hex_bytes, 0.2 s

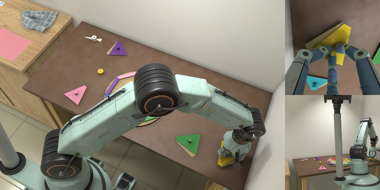R 326 986 366, 0 100 0, -73 0 68, 8, tips 0 -10 147, 11 7 147, -11 6 147. Base. Camera 1025, 0 84 54, 100 0 0

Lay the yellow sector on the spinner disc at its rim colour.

80D8BA6A27E580D8A0FFF800800800800800800800800800800800800
